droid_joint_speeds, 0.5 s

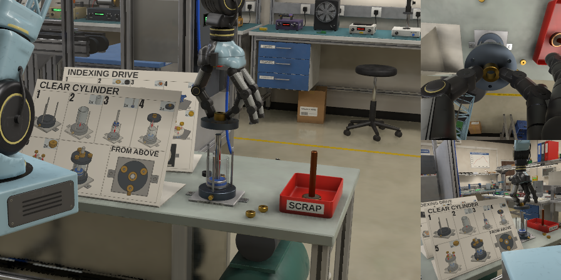R joints -21 27 -27 102 15 54 53, 706 2 229, 1 0 -100, 41 -91 0, 24, tips 0 -25 175, 30 94 176, 0 23 178, -30 95 176. Torso joints 476. Camera -582 -1121 602, 72 65 -26, 67 -74 2

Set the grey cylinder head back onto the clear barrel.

[0.00, -0.01, 0.00, 0.04, 0.00, -0.03, -0.01, 0.94, 0.000, 0.000, 0.000, 0.000, 0.000, 0.000, 0.000, 0.000, 0.000, 0.000, 0.000, 0.000, 0.000]
